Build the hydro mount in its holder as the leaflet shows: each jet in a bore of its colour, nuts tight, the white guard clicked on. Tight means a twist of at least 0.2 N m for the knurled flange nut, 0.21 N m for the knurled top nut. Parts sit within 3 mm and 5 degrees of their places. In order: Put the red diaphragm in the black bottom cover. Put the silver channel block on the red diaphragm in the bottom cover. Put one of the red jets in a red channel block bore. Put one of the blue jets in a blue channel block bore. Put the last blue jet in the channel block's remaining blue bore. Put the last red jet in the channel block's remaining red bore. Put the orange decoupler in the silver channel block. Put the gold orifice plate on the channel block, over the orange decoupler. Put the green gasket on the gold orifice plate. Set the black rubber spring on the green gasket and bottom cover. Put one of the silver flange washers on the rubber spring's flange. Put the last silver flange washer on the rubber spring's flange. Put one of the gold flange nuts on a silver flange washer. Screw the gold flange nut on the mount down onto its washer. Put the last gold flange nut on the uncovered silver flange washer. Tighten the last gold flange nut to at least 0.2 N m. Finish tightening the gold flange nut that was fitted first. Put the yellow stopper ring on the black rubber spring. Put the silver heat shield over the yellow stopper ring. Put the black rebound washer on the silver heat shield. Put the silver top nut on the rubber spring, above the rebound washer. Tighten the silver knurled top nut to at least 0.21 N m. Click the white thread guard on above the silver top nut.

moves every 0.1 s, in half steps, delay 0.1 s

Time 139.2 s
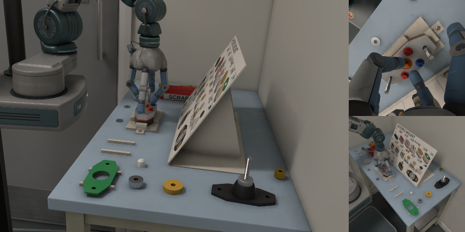C521 R485584506500600500600500493013t500484657i610500649m500517657r390500649e427478528

R508454576499474501500t500505500m500495500
R512476595500468500500t500505500m500495500
R516496605501466501500t500505500m500495500
R521506605501464501500t500505500m500495500
R526510604501462501500t500501500m500499500
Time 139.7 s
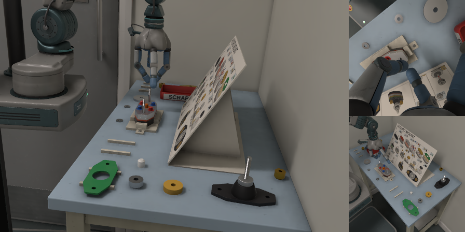C521 R487576529500600499598500518000t500492658i624500638m500510658r376500638e424477534

R533510602501462499500t500504498i499500502m500493497r501500502
R537510601501464499500t500508495i495500505m500488493r505500505
R543510598501464499500t500510495i493500506m500485492r507500506e543524533
R547510594503464500500i493500506r507500506e548530534
R551512592503462500500i493500505r507500505
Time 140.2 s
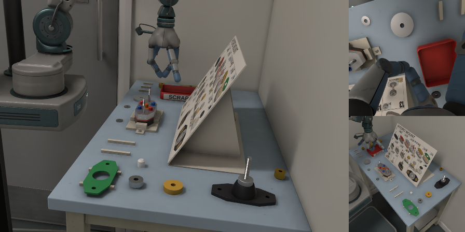C521 R495578553500600499588501547000t500494657i620500642m500508657r380500642e432481540

R558518588501462499500i493500505r507500505
R563524584501464499500i493500505r507500505
R564528580501466499500i493500505r507500505
R568532576501466499500i493500505r507500505
R571532570501468499500i493500504r507500504
